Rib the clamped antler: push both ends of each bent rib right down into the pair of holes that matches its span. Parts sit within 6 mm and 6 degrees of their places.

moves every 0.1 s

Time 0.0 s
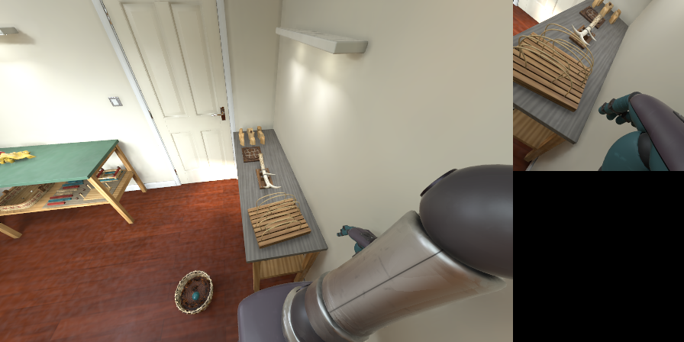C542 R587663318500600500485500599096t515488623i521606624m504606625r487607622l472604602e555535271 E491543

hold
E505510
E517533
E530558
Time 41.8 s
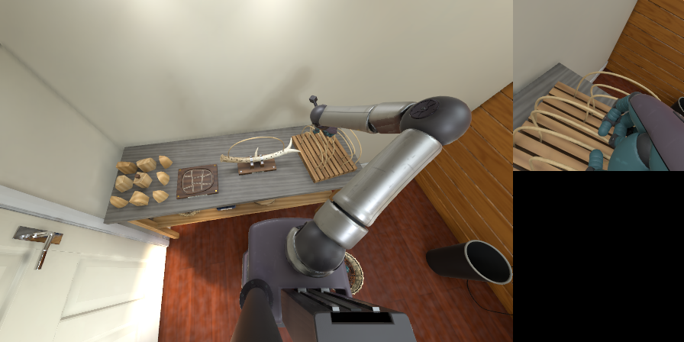C560 R583667401489596524595503530009t517530606i518564608m506544574r490540566l479539559e589563313 E500560

R497521499
R497513498
R498506498
hold
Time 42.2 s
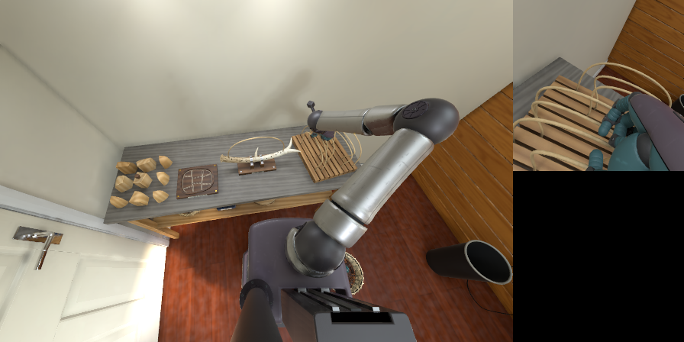C560 R582673401489596524596503529009t517530606i518564608m506544574r490540566l479539559e589566315 E500560

hold
hold
Rt500505500i500495500
hold
Ri501495500
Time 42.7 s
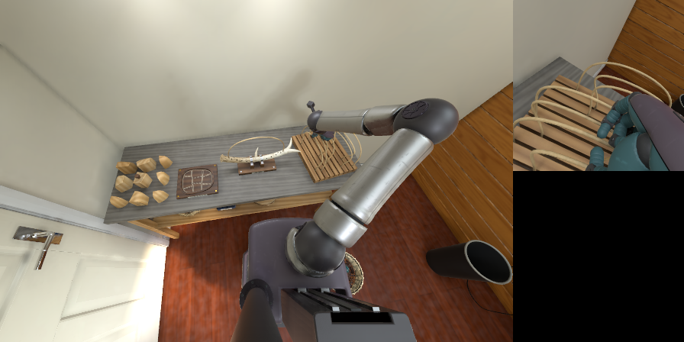C560 R582673401489596524596503529003t517534606i518560608m506544574r490540566l479539559e589566316 E500560

Ri501494500
Ri501495500
Rt500497500i500495500
Rt500498500i500499499
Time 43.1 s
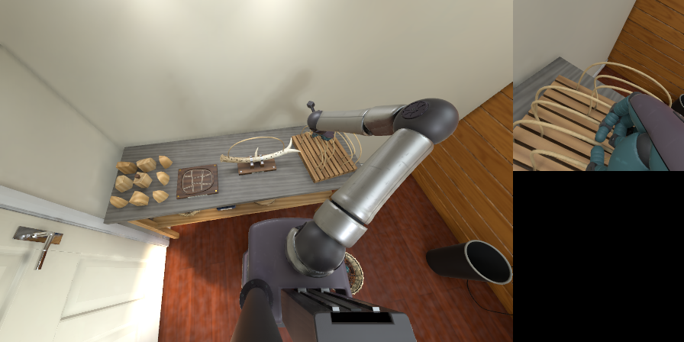C560 R582673401489596524596503529000t517534606i519554608m506544574r490540566l479539559e589566316 E500560

Rt500502499i500497498m500500499r500501499
Rt500504500i500497499m500500501r500501500
Rt500504500
Rt500504501r500500501
Rt500501499m500500499
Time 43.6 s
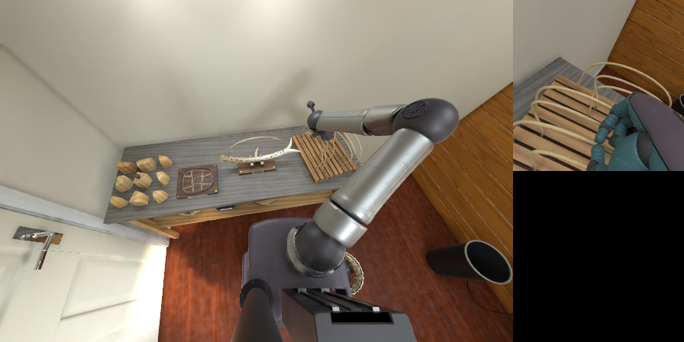C560 R582673401489596524596503529000t517537607i519553608m507544574r490540566l479539559e589566316 E500560

Rt501503498i501497498m500500497r500500497l500501498
Ri501496497l501500497
R500495499i501496498m500500497l501500497
R500487499m500500497r500500497l501500498
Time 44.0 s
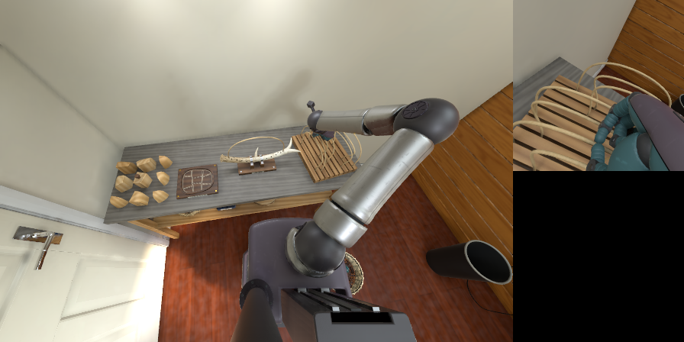C560 R582672401489596524596503529000t518537606i519552607m507544571r490540563l479539556e589566315 E500560

R500479499t500504498m500500497l500500498
R500475499i500495497m500500497r500500497l500500498
R501474499t500504499i500496498m500500497r500500497l500501498
R501476500t500502500i500497499m500500497r500501498
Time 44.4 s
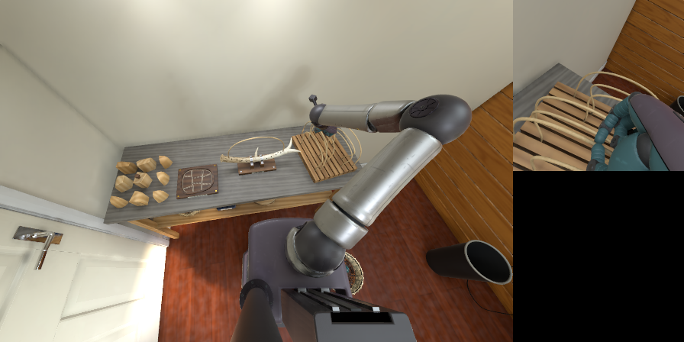C560 R582664401489596524596503529000t518537606i519552608m507544567r490540559l479540554e588562312 E500560

R501481500
Rt500502499m499500500r500501500
Rm500500501r500501501l500500501
hold
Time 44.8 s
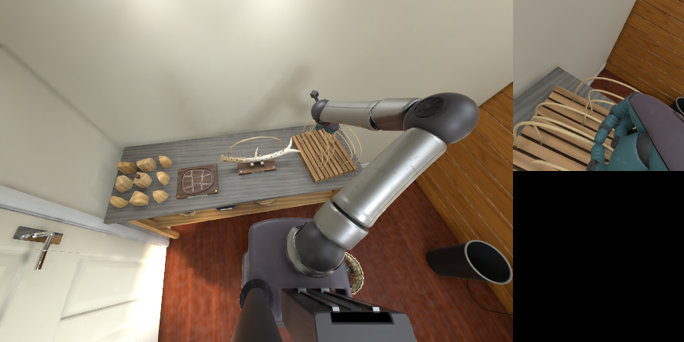C560 R582660401489596524596503529000t517537607i519552608m506544566r490541560l479540554e587559310 E500560

hold
R502487495501497499500
R505474492501493499500
R508458486503489498500e503475464
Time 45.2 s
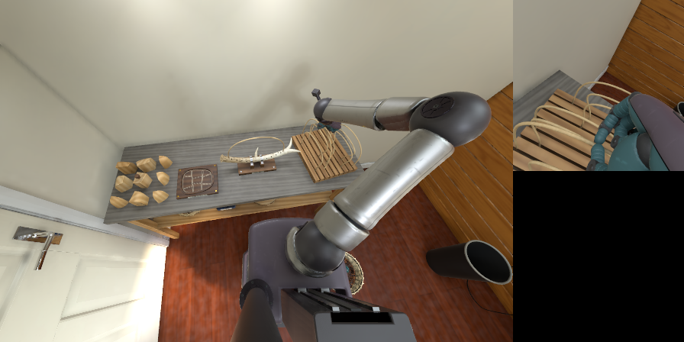C560 R583655400489596525594502534000t517537607i519552608m507544567r490542560l478540554e587557307 E500560

R508450482504485498500
R506445478505482498500
R501445475506480497500
R496448473506479497500
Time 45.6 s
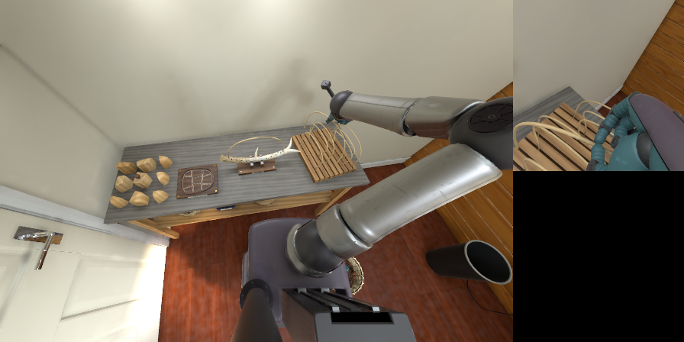C560 R585636393487595528585496553000t517537607i519552608m507544567r490542560l478540554e586546289 E500560

R491453471506479497500
R487458470506479498500
R483462469506479498500i501497497
R480466468506479497500t500503498i501496497r500500499l500500499e489491445
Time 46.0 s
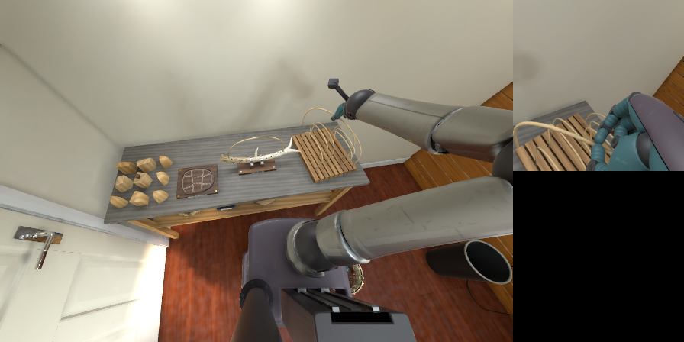C560 R580622383482593531568489572000t517537606i519552608m507544567r490542560l478540554e579536269 E500560

R477470468506479497500t500504498m500501499e503501446
R474474468506479498500m500501498r500501498l500501498e518512446
R471477469506479498500i501495497r500501498e530523448
R468480469506478498500m500500498r499501498l500501498
